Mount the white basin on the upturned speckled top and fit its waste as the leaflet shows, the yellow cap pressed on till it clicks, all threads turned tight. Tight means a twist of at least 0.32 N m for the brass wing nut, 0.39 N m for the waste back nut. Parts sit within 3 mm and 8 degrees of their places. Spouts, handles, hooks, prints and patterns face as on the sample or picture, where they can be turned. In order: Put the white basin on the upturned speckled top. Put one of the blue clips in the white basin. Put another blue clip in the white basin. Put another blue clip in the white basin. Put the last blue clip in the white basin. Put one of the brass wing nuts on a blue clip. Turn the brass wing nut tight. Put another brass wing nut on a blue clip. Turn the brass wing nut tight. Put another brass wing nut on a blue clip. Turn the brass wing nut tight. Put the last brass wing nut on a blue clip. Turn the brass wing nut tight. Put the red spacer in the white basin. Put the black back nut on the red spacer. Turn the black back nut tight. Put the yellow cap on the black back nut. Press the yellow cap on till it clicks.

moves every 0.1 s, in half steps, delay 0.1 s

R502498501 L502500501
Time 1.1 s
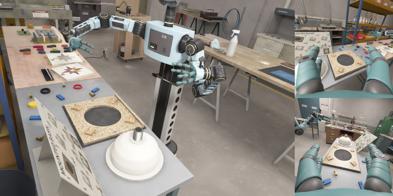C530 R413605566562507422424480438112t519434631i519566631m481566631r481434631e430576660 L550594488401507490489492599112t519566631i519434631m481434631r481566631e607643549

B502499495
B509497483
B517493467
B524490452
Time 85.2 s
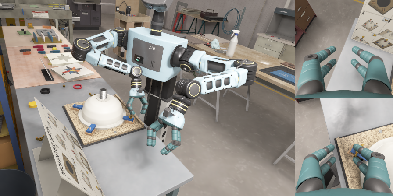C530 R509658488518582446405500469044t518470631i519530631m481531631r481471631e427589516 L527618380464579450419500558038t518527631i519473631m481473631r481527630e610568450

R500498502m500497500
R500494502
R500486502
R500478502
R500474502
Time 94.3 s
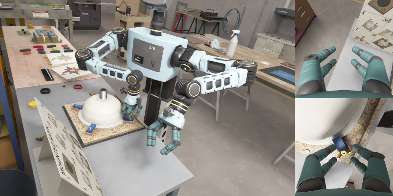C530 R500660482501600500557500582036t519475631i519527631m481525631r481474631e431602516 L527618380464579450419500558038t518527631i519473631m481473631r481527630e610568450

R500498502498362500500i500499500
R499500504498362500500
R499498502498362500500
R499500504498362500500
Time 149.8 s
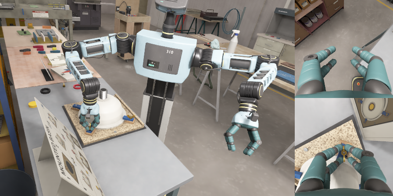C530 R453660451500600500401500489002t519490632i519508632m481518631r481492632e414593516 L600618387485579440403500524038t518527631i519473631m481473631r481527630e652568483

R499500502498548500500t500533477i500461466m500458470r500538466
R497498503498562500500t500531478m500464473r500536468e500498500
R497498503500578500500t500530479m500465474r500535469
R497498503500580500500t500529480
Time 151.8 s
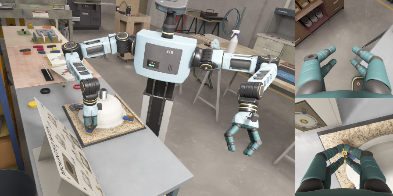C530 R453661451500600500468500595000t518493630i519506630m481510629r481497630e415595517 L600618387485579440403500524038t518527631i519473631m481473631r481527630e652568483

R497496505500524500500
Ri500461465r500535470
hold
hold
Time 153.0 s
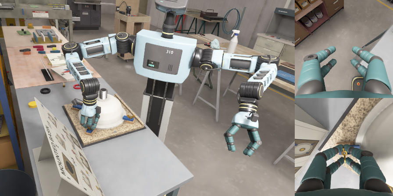C530 R453661450500600499534501594000t518493630i519506630m481510629r481497630e415595517 L600618387485579440403500524038t518527631i519473631m481473631r481527630e652568483

R499496506500538500500
R499496506500524500500
hold
hold
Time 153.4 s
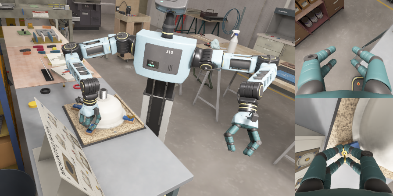C530 R452661450500600499556501583000t518493630i519506630m481510629r481497630e415596517 L600618387485579440403500524038t518527631i519473631m481473631r481527630e652568483

hold
hold
R499496506500518500500
R499496506500538500500
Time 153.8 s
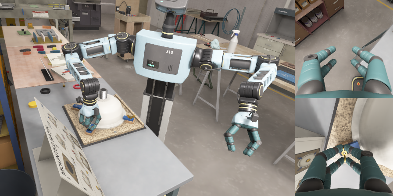C530 R452661450500600499558501581000t518493630i519506630m481510629r481497630e415596517 L600618387485579440403500524038t518527631i519473631m481473631r481527630e652568483

R499496506500564500500r500534471
R499496506500582500500
R499496506500582500500
R501496506500572500500
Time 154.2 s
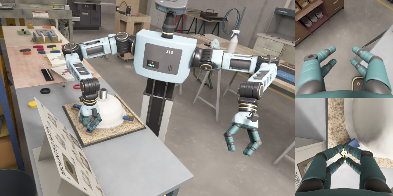C530 R452661451499600499579501562000t518493631i519506630m481510629r481497630e415596517 L600618387485579440403500524038t518527631i519473631m481473631r481527630e652568483

R501496506500556498500
R501496506500540498500e500496498
R501496506500524498500
hold
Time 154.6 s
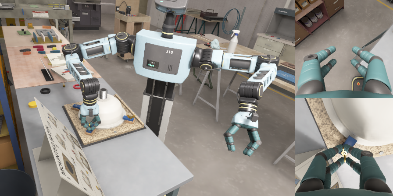C530 R452661451500600499595501531000t518493631i519506630m481510629r481497630e415597518 L600618387485579440403500524038t518527631i519473631m481473631r481527630e652568483

hold
hold
hold
R501496504500514500500
R501496504500526500500
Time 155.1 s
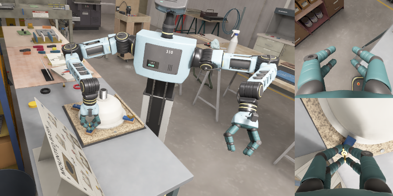C530 R452661451500600499596500527000t518492631i519505630m481510629r481497630e415596518 L600618387485579440403500524038t518527631i519473631m481473631r481527630e652568483

R501496504500540500500
R501496504500546500500
R501496504500544500500
R501496504500536500500r500533473
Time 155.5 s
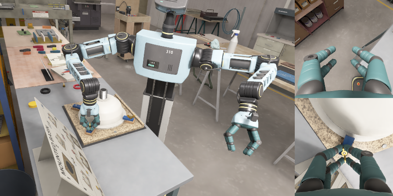C530 R452661451499600499599501510000t518492631i519505630m481510629r481497629e415597517 L600618387485579440403500524038t518527631i519473631m481473631r481527630e652568483

R501496504500524498500
hold
hold
hold
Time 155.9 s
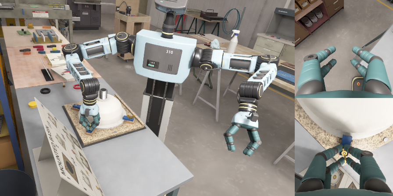C530 R452661451500600499600500496000t518492631i519505630m481511629r481497629e415597518 L600618387485579440403500524038t518527631i519473631m481473631r481527630e652568483

R501496504500504500500
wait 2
Rt500517491i500478486m500479489r500518489
R501494504t500501500i500501500m500499500r500499500
Rt500498500i500502500m500502500r500498500
R501492504t500496500i500504500m500504500r500496500
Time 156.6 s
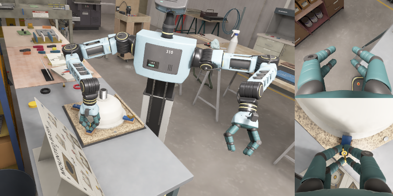C530 R452661451500600499600500495000t518491631i519506630m481512629r481497630e415597518 L600618387485579440403500524038t518527631i519473631m481473631r481527630e652568483

R501476504500496500500t500492499i500509500m500508500r500489500
R495456505500486500500t501492499i500510500m500510500r500487500
R481442515502462500500t501494500i500508501m500506501r500490501
R465436525502438500500t501498500m500500501
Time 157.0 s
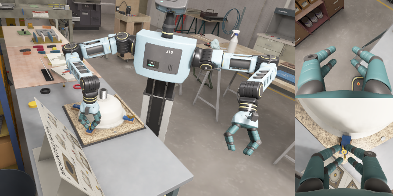C530 R452658451500600499600500497014t518484631i519513630m481519630r481488630e414596518 L600617387485579440403500524038t518527631i519473631m481473631r481527630e652568483

R447442538502422500500m500496501
R437452546500420500500t500501500
R441468545500430500500
R452480539500446500500
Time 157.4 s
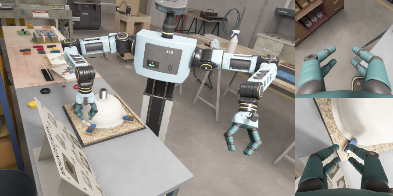C530 R445648456500600500594500534020t519482631i519517631m481519631r481483631e411591525 L600618387485579440403500524038t518527631i519473631m481473631r481527630e652568483

R469492526500466500500
hold
hold
R499498502
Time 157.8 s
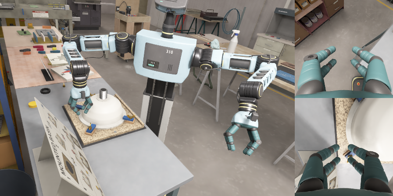C530 R439646461500600499583500556019t519482631i519517631m481518631r481483631e410588532 L600617387485579440403500524038t518527631i519473631m481473631r481527630e652568483

hold
hold
B499499497
B495496486
B489491472
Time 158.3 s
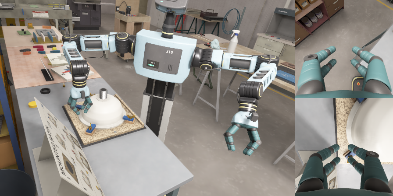C530 R438646461500600500583500556019t519482631i519517631m481518631r481483631e409588533 L599618387485579440403500525038t518527631i519473631m481473631r481527630e652568482

B483486458
B478483446
B474480436
B472479430
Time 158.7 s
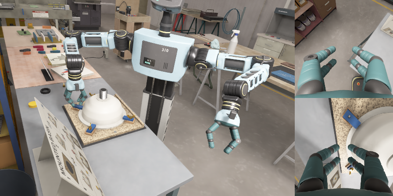C530 R426646481500600500589500546019t519482631i519517631m481518631r481483631e406588556 L577618389478579443407500536038t518527631i519473631m481473631r481527630e641568478

B471478428
B471478429
B472479433
B475482439
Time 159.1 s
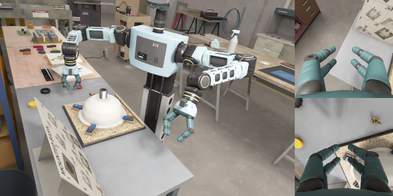C530 R409646522500600499597500526019t519482631i519517631m481518631r481483631e405588599 L537617399466579449416500555038t518527631i519473631m481473631r481527630e618568472

B480485449
B485488461
B490492475
hold
